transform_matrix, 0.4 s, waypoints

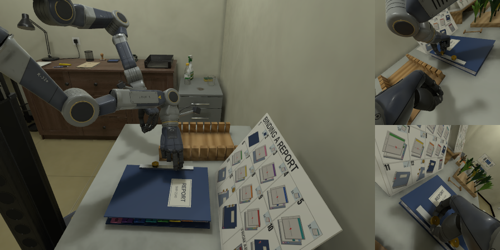R 509 -44 61, 0 0 -100, 12 -99 0, 18, tips 15 29 124, 24 62 125, 6 62 125, -10 43 56, -22 42 51. L 370 144 98, -21 -21 -96, -85 52 7, 0, tips 15 -42 124, 22 -51 126, 4 -49 125, -12 -51 122, -28 -53 109. Base. Camera 519 -672 561, 4 88 -48, 100 -4 1
right matrix: 0.993 0.121 0.003 0.509 0.121 -0.993 -0.001 -0.044 0.003 0.002 -1.000 0.061; gripper: 0.018; thumb: 0.015 0.029 0.124; index: 0.024 0.062 0.125; middle: 0.006 0.062 0.125; ring: -0.010 0.043 0.056; little: -0.022 0.042 0.051
left matrix: -0.488 -0.849 -0.206 0.370 -0.825 0.525 -0.208 0.144 0.284 0.068 -0.956 0.098; gripper: 0.000; thumb: 0.015 -0.042 0.124; index: 0.022 -0.051 0.126; middle: 0.004 -0.049 0.125; ring: -0.012 -0.051 0.122; little: -0.028 -0.053 0.109
base: 0.000 0.000 0.000

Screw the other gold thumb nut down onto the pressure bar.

right matrix: 0.974 0.228 0.001 0.509 0.228 -0.974 -0.004 -0.044 0.000 0.004 -1.000 0.061; gripper: 0.024; thumb: 0.015 0.025 0.124; index: 0.024 0.065 0.125; middle: 0.006 0.065 0.125; ring: -0.010 0.044 0.056; little: -0.021 0.041 0.051
left matrix: -0.488 -0.849 -0.205 0.370 -0.826 0.525 -0.207 0.144 0.283 0.069 -0.957 0.098; thumb: 0.015 -0.044 0.123; index: 0.021 -0.049 0.125
